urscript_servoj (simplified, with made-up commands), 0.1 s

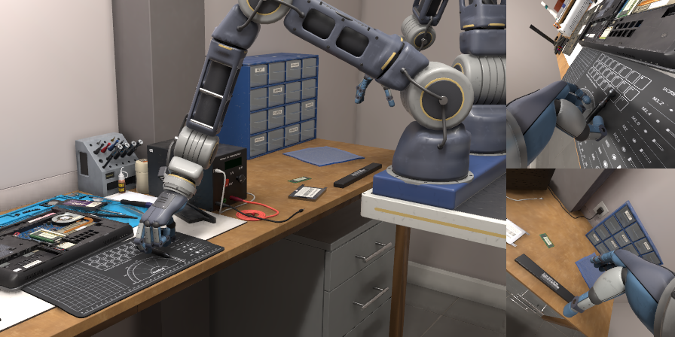R joints 50 8 15 143 95 18 -126, 531 -284 969, 0 0 -100, 100 0 0, 81, tips 13 -10 103, 18 89 104, 3 90 105, -11 90 102. L joints 33 55 3 107 -95 33 148, 601 475 766, 0 0 -100, 0 -100 0, 18, tips 14 -18 91, 14 -61 92, 5 -37 62, -9 -34 55. Torso joints 527. Camera -233 1266 1238, 58 -77 -26, -80 -61 0
right: servoj([0.8720, 0.1462, 0.2611, 2.4880, 1.6656, 0.3219, -2.2039])
right: rq_move(0)
right: set_thumb([0.013, -0.010, 0.103])
right: set_index([0.018, 0.089, 0.104])
right: set_middle([0.003, 0.090, 0.105])
right: set_ring([-0.011, 0.090, 0.102])
left: servoj([0.5816, 0.9534, 0.0473, 1.8635, -1.6642, 0.5756, 2.5775])
left: rq_move(197)
left: set_thumb([0.014, -0.018, 0.091])
left: set_index([0.014, -0.061, 0.092])
left: set_middle([0.005, -0.037, 0.062])
left: set_ring([-0.009, -0.034, 0.055])
set_torso([0.527])

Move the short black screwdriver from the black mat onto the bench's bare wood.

right: servoj([0.8719, 0.1472, 0.2609, 2.4884, 1.6696, 0.3219, -2.2083])
left: servoj([0.5924, 0.9794, 0.0610, 1.8548, -1.6961, 0.5873, 2.6067])
left: set_middle([0.005, -0.037, 0.061])
